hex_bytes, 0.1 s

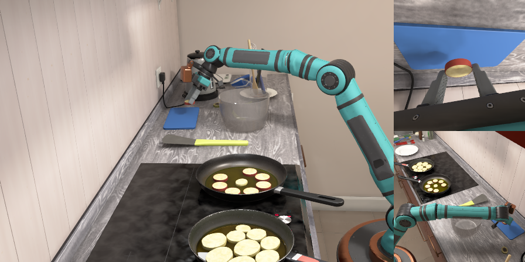R -66 639 2011, -56 82 -16, 27 0 -96, 46. Camera 717, -2 37 93, 100 5 0

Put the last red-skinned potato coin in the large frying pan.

77D8B474A800800800988
